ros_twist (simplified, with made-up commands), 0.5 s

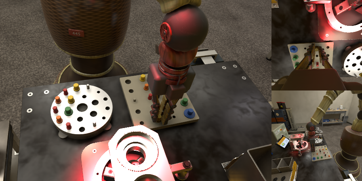R 565 335 41, 0 0 -100, 35 -94 0, 12. Base. Camera 920 265 547, -65 0 -76, -10 99 8

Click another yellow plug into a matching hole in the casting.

twist: {linear: {x: 0.007, y: -0.033, z: 0.103}, angular: {x: 0.00, y: 0.00, z: 0.00}}
gripper: {position: 0.000}
cmd_vel: {linear: {x: 0.000, y: 0.000}, angular: {z: 0.000}}
